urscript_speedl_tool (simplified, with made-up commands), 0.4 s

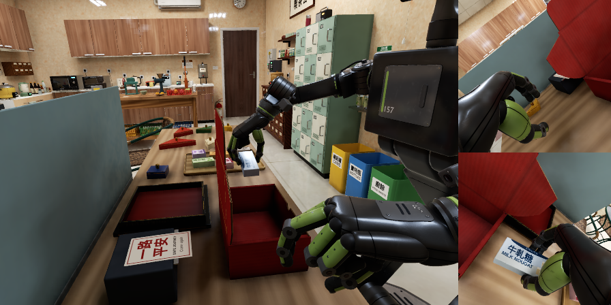R 45 262 730, 1 100 0, -99 1 -10, 40, tips 15 17 124, 23 72 125, 6 72 125, -10 43 56, -22 42 51. L 92 229 251, -51 85 15, 82 53 -22, 46, tips 15 -16 124, 24 -77 125, 7 -78 125, -10 -40 66, -21 -39 60. Base. Camera 1187, -1 31 95, 100 3 0

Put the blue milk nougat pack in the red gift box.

right: speedl(in_tool([0.227, 0.018, 0.009, -0.01, 0.00, -0.03]), a=5)
right: rq_move(187)
right: set_thumb([0.000, 0.000, 0.000])
right: set_index([0.000, 0.000, 0.000])
right: set_middle([0.000, 0.000, 0.000])
right: set_ring([0.000, 0.000, 0.000])
right: set_little([0.000, 0.000, 0.000])
left: speedl(in_tool([-0.001, 0.001, 0.000, 0.00, 0.00, 0.00]), a=5)
left: rq_move(134)
left: set_thumb([0.000, 0.000, 0.000])
left: set_index([0.000, 0.000, 0.000])
left: set_middle([0.000, 0.000, 0.000])
left: set_ring([0.000, 0.000, 0.000])
left: set_little([0.000, 0.000, 0.000])
set_base([0.000, 0.000, 0.000])
